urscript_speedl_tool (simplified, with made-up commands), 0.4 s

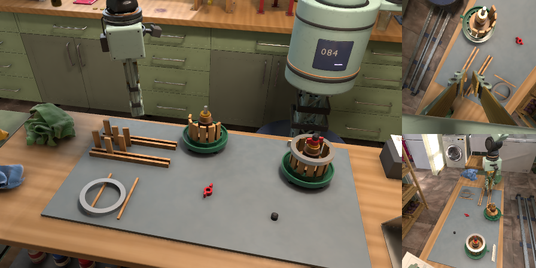R -173 525 787, 2 100 0, 18 0 -98, 22. Camera 687, 1 62 78, 100 -1 0

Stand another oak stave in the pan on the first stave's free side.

speedl(in_tool([-0.068, -0.013, 0.121, 0.01, -0.01, 0.34]), a=5)
rq_move(223)
